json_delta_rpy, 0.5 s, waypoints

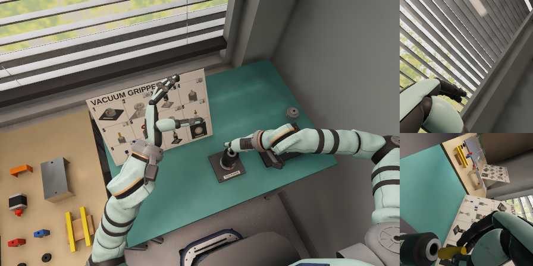R 434 -123 194, 38 -10 -92, 26 97 1, 10, tips 13 27 104, 18 49 105, 4 50 105. L 447 44 540, 15 -98 12, -93 -18 -31, 81, tips 13 10 103, 18 -89 104, 3 -89 105. Base. Camera 182 134 953, 40 -19 -90, -35 -93 4

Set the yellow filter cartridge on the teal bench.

{"right": {"position": {"x": -2.7, "y": 2.0, "z": -42.4}, "rotation": {"roll": 2.0, "pitch": 3.2, "yaw": 0.1}, "grip": 0.00, "thumb": {"thumb_x": 0.9, "thumb_y": 9.0, "thumb_z": -2.1}, "index": {"index_x": -1.0, "index_y": -6.0, "index_z": -2.0}, "middle": {"middle_x": 0.0, "middle_y": -4.0, "middle_z": -1.0}}, "left": {"position": {"x": -0.2, "y": -0.2, "z": 0.1}, "rotation": {"roll": -0.1, "pitch": 0.0, "yaw": 0.0}}}
